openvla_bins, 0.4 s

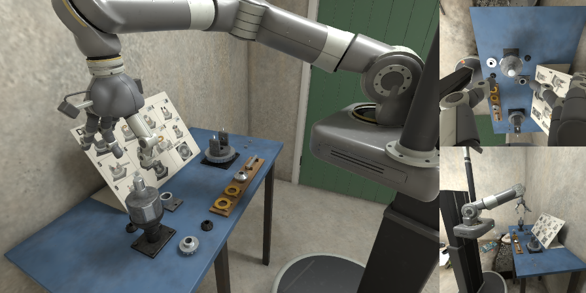R -196 19 522, 5 87 50, -85 -23 48, 69, tips 0 -47 174, 30 120 162, 0 46 177, -30 125 157. Base. Camera 520, -7 -88 -47

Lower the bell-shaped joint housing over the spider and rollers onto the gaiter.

done
